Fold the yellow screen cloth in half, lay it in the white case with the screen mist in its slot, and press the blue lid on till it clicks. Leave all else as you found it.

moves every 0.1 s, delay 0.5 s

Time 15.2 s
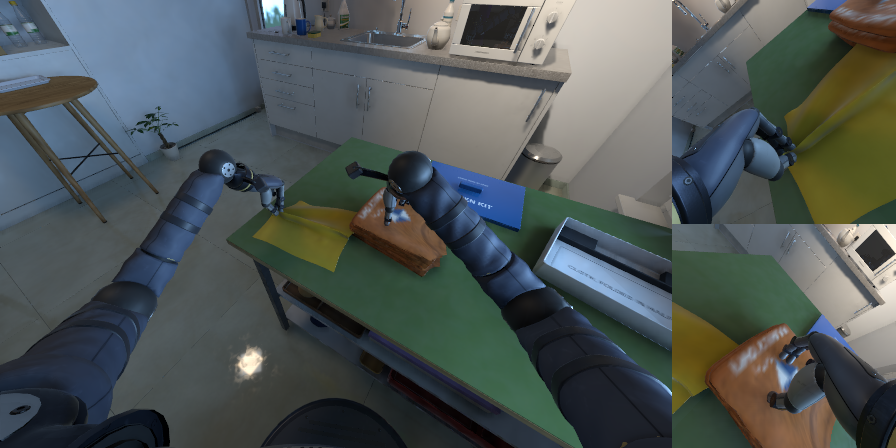C547 R533610366500600502525498597054t515511624i523580625m506580625r490540566l479539560e581599294 L455622382508600498446502416000t518467623i524454624m505459622r490458556l478458551e405604297

hold
Rt497504500
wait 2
Rt497504500
L495500502
Rt498505500 L491500504
L488501506
L487501507
L486500507
L486500506
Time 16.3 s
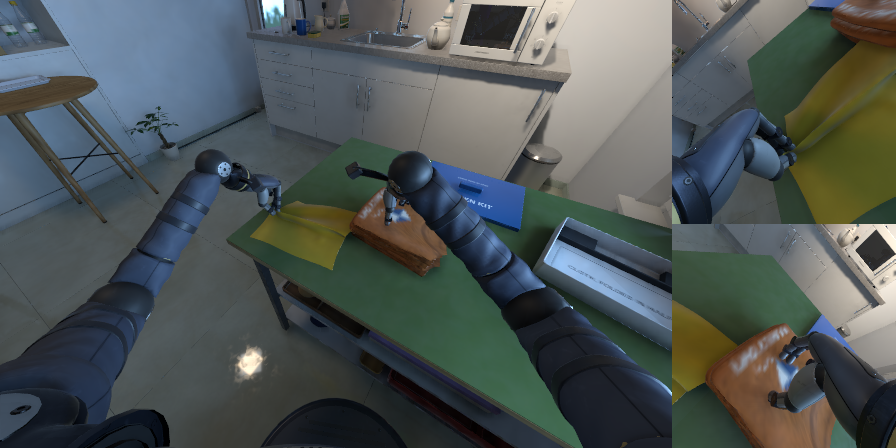C547 R533610366500600502525498597053t515512624i523580625m506580625r490540566l479539560e581599294 L453622382507600498446502416000t518467623i524454624m505459622r490458556l478458551e404604297

L486501506
L488500506
L489500506
L490500505
L492501504
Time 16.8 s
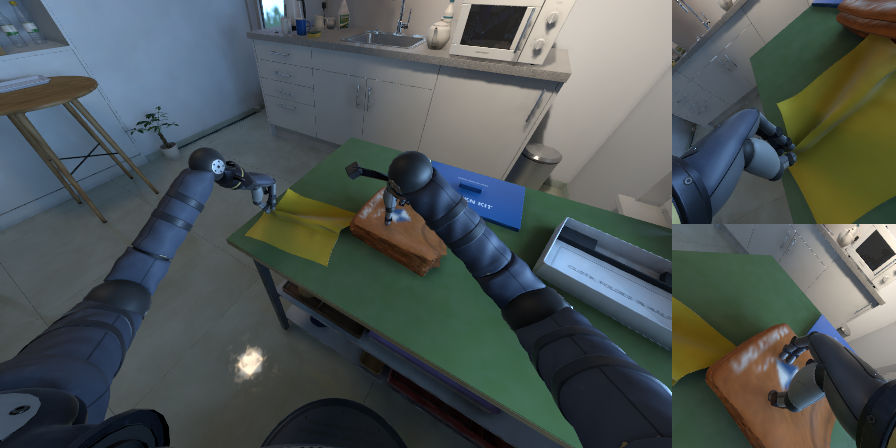C547 R533610366500600502525498597052t515514624i523580625m506580625r490540566l479539560e581599294 L448622384507600498446502416000t518467623i523454624m505459622r490458556l478458551e402602297

Rt500503500
L500500501
hold
Rt500502500
hold
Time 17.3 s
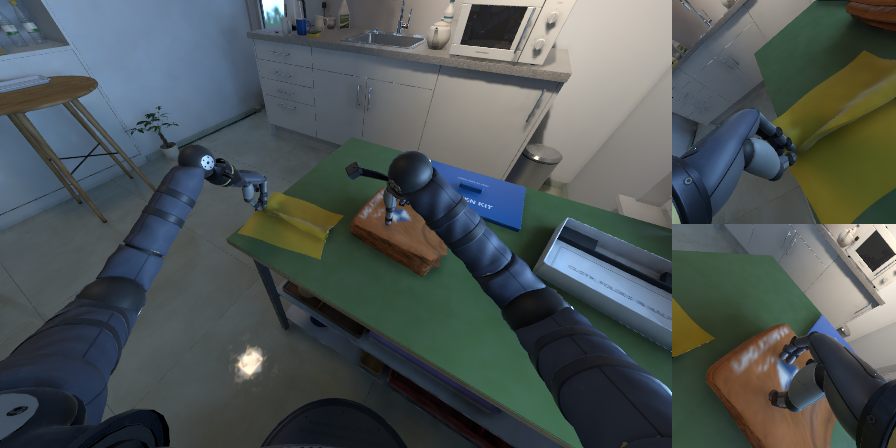C547 R533610366500600502525498597051t514514624i523580625m506580625r490540566l479539560e582599294 L442622387507600498446502416000t518467623i523454624m505459622r490458556l478458551e401601298

hold
Rt501502501 L501501501
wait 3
R500494501t500501500
R497484502t501501499e499489508
R483481507t500499499e492480515
R468485513502501499500e486471520
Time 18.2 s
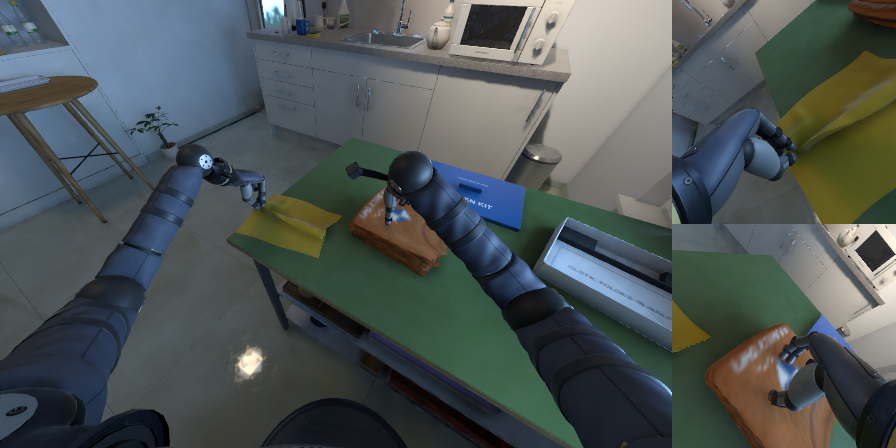C547 R533609366500600502525498597051t515514625i523580625m506580625r490540566l479539560e582599294 L441622387507600498446502416000t518467623i523454624m505459622r490458556l478458551e401601298

R458492518503501499500t500498500e477471521
R454498520503501499500e466480518
R452501521503501499500
R452502521503501499500e457483512 L500500500
R455508518503501500500e465477511
